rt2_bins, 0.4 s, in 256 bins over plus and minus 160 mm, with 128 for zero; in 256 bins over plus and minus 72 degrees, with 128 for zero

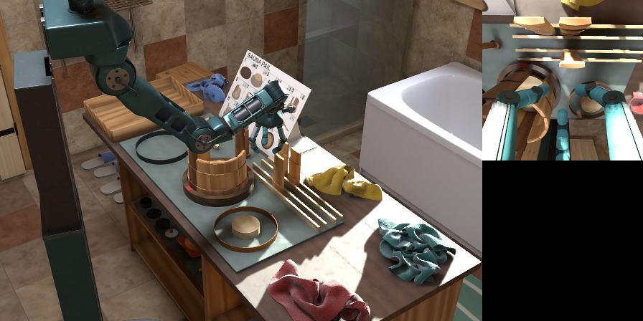R 551 132 1048, -8 0 -100, -23 -97 2, 47, tips 0 -32 152, 27 16 152, -27 16 152. Base. Camera -20 -1516 2184, 23 79 -56, 96 -29 -1

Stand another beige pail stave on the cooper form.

0 162 127 112 126 129 127 173 128 128 128 128 128 128 128 128 128 128 128 128
